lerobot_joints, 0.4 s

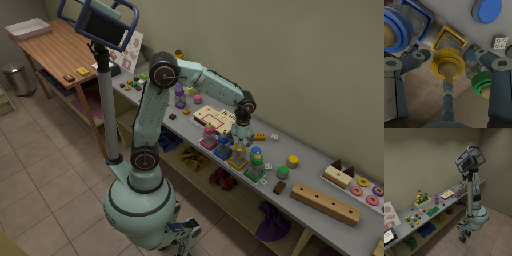R joints 32 5 113 6 54 47, 330 -207 126, -1 0 -100, 13 -99 0, 63, tips 0 -40 146, 35 20 146, -34 20 146. Torso joints 215. Base. Camera -340 -722 1001, 46 59 -67, 76 -65 -5
{"j1.pos": 32.0, "j2.pos": 4.7, "j3.pos": 113.3, "j4.pos": 6.4, "j5.pos": 54.2, "j6.pos": 47.2, "grip.pos": 45, "thumb_x.pos": 0.0, "thumb_y.pos": -40.2, "thumb_z.pos": 146.4, "index_x.pos": 34.6, "index_y.pos": 19.5, "index_z.pos": 146.0, "middle_x.pos": -33.7, "middle_y.pos": 19.5, "middle_z.pos": 146.0, "t1.pos": 214.8, "forward.pos": 0.0, "left.pos": 0.0, "turn_left.pos": 0.0}

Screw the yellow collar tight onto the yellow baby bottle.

{"j1.pos": 31.9, "j2.pos": 4.7, "j3.pos": 113.3, "j4.pos": 6.2, "j5.pos": 54.1, "j6.pos": -3.5, "grip.pos": 44, "thumb_x.pos": 0.0, "thumb_y.pos": -40.1, "thumb_z.pos": 146.4, "index_x.pos": 35.2, "index_y.pos": 19.8, "index_z.pos": 146.0, "middle_x.pos": -33.8, "middle_y.pos": 19.8, "middle_z.pos": 146.0, "t1.pos": 214.8, "forward.pos": 0.0, "left.pos": 0.2, "turn_left.pos": 0.0}
